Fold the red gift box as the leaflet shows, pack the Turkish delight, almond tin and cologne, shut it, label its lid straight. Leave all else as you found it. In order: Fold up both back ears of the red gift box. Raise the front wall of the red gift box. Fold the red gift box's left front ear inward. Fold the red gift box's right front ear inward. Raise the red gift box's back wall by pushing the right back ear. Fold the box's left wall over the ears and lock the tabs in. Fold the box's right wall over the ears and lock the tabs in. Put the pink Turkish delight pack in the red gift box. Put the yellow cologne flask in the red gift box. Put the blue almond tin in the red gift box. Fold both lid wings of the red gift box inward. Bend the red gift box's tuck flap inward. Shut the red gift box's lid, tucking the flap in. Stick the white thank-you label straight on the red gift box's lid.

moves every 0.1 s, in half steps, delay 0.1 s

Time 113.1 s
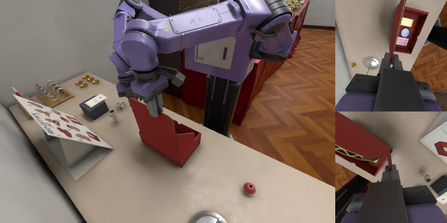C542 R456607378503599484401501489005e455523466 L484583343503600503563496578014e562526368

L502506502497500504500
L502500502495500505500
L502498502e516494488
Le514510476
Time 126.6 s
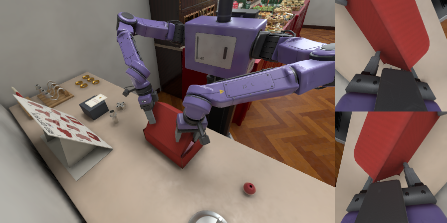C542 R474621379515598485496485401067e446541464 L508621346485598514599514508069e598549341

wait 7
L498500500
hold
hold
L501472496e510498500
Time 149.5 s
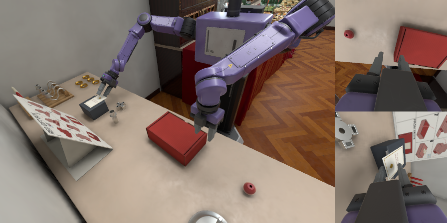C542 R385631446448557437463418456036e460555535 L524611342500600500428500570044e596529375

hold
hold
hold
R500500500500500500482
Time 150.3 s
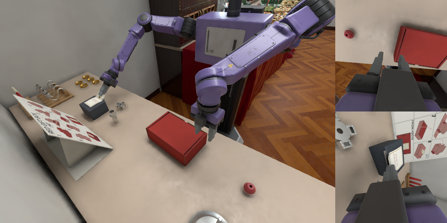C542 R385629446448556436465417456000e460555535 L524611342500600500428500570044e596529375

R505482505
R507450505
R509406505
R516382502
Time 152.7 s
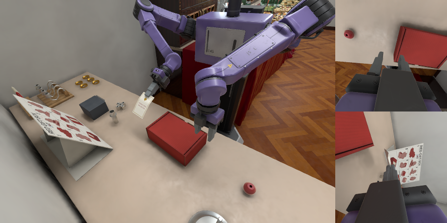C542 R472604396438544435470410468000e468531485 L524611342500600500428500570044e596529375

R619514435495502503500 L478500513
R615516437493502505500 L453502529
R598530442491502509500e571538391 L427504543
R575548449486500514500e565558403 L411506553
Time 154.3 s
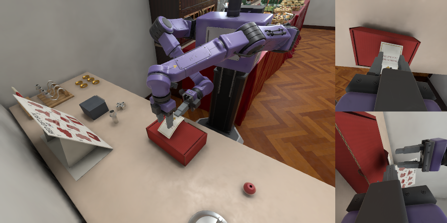C542 R499619378432523430484403484000e489547451 L488617366500600500428500570044e565547393

R500500502498500502500
R502502502497498504500
R502508502
R502516502498498502500 L502502500
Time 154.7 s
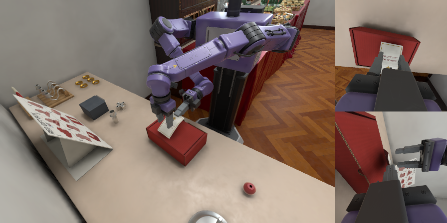C542 R500619378432521430485402485000e489548451 L487617366500600500428500570044e565547393

R503528505498500502500 L502510500
R507536507497500504500 L500520500
R511538508495500503500e508538487 L500526500500502500500
R509536507495500503500e503538490 L500528500
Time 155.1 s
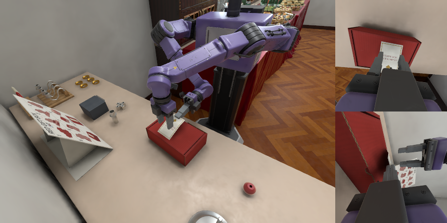C542 R500625379432519429487402486000e491552449 L488620366500600500428500570044e565549392

R507530507 L502528500
R505524505 L502526502
L502520502
R502506502
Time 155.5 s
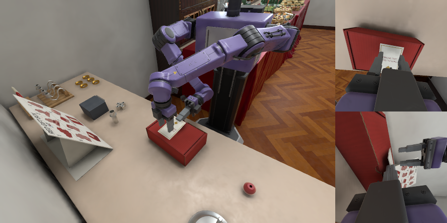C542 R501629380432517429488402488000e491557448 L488625366500600500429500570044e565550392

hold
hold
hold
hold
L500516498498498500500
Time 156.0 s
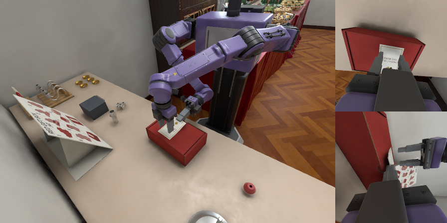C542 R501629380432517429488402488000e491557448 L488625366500600500429500570044e565550392

L500532498
L500540498
L500534500
L500526500
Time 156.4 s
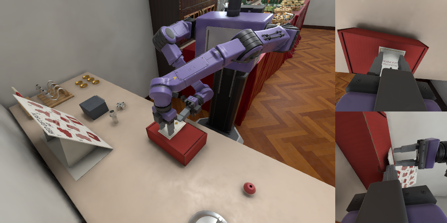C542 R501629380432518429488402488000e491557448 L488631365500600499428501570044e564553392

R500500500 L500518500
L500512500
L500508500
hold
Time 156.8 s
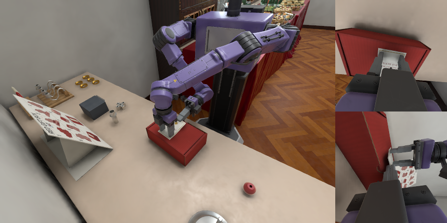C542 R501629380432517429488402488000e491557448 L488632366500600500428500570044e564555392

L500508500500500500500
hold
hold
hold
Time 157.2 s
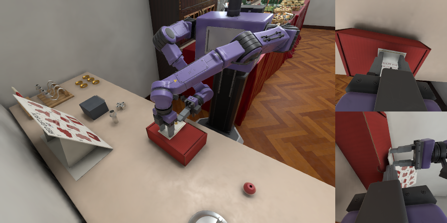C542 R501629380432517429488402488000e491557448 L488632366499600499428500570044e564554392

R500498500500500500510
R500496500500500500509
R503496505
R509498509
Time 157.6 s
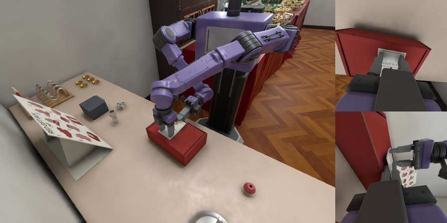C542 R502629380432517429488402488008e491557448 L488632366499600499428500570044e564554392

R516500517
R521502521
R525500524
R523498522 L500506500
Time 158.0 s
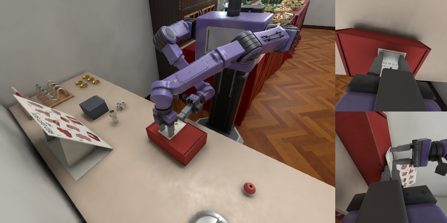C542 R505629384432517429488402488008e492557448 L488632366499600499428500570044e564554392

R516498515 L500496500
L504486503e509486493
L521480521e523450483
L540482541e538422479
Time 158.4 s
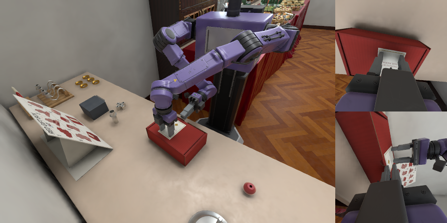C542 R507628385432518429488402487008e492558447 L489631366500600500428500569044e565551391

L542492543
L530502531
L512512512
L504518503
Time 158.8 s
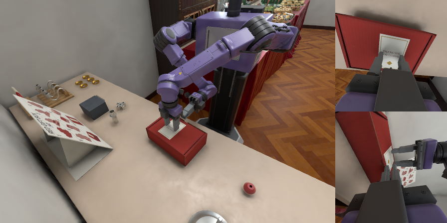C542 R507628386432517429488402488008e492557447 L494630372500600499428500570044e570542389

R498500500 L500520500
L500516500
hold
hold
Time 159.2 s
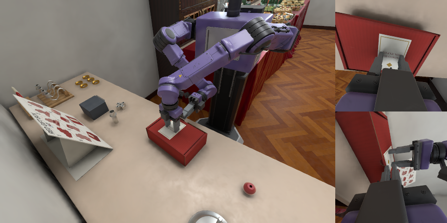C542 R507628386432517429488402488008e492557448 L494632372499600499428500570044e569544389

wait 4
R498502498
hold
hold
hold
L502494502
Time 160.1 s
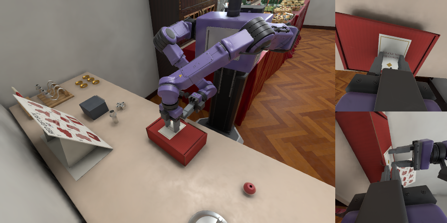C542 R507628385432517429488402488008e492557447 L494632372499600499428500570044e569544389

L505484505
L523478524
L542482543
L542492543
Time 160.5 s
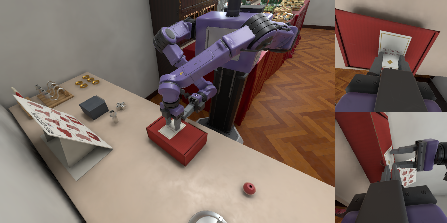C542 R507628385432517429488402488008e492557447 L497630375500600499428500570044e572538389

L530502529
L512512512
L503518505
L500520502
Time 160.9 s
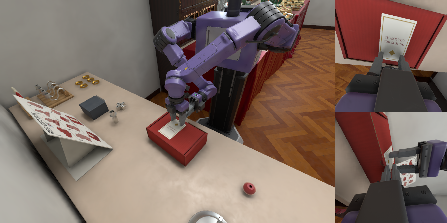C542 R507628385432517429488402488008e492557448 L501631379500600499428500570044e573534390

L500516500
L500510500
hold
hold
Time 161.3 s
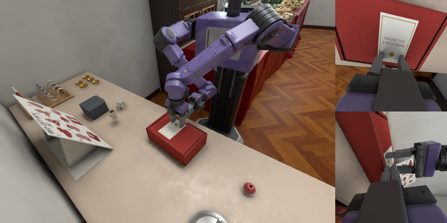C542 R507628385432517429488402488008e492557447 L501633379499600499428500570044e573535390

hold
L500506500
L500508500
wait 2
R498494500 L503470496e513486494
R495486503502500498540 L508434489500500498526e525468494
R479480519512500488540 L526412460500500500500
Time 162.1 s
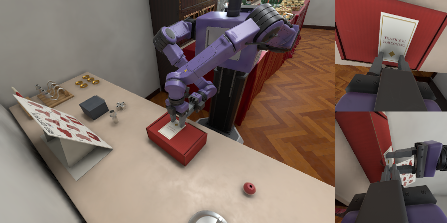C542 R506628385432518429487402487012e492557448 L501629378500600499428500570055e574533389

R457476540524500477540e439432555 L551416431
R430474560533500467526e411410594 L569434405
R408472573541500460500e399400632 L575448392
R395472579545500456500e400406663 L578458386
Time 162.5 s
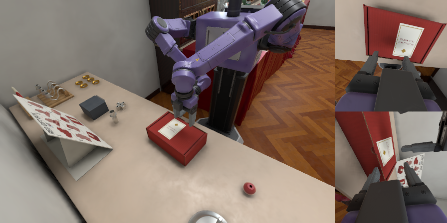C542 R496623394436541434472409471069e479543461 L511616364499600499428500570070e586527383

R392472583548500453500e411422687 L576460388
R394472585548500453500e428446693 L570464401
R399470582546500452500e452464685 L559470418
R410474573541500456500e471484653 L538482449
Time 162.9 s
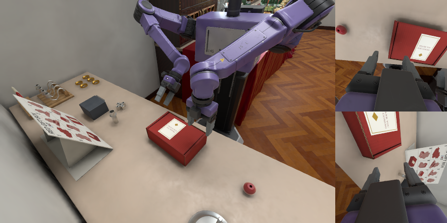C542 R477619408452573451450431448069e465532493 L523610347499600500428500570070e596526377

R426478560534500463500e485498615 L518492474
R452486537522500475500
hold
hold
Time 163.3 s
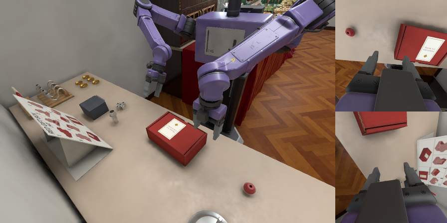C542 R468616416466586463440450438069e463532508 L525609344500600500428500570070e598526377

hold
hold
hold
hold
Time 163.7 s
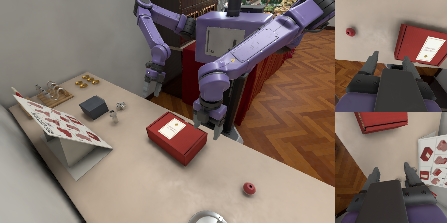C542 R467616416466587463440450438069e463532508 L526609343500600499428500570070e598526377

hold
hold
hold
hold
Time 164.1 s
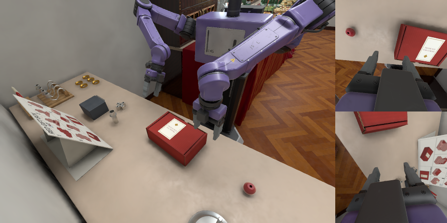C542 R467616416466587463440450438069e463532508 L526609343500600499428500570070e598526377

hold
hold
hold
hold
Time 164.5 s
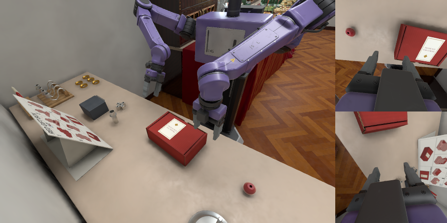C542 R467616416466587463440450438069e463532508 L526609343500600499428500570070e598526377

done
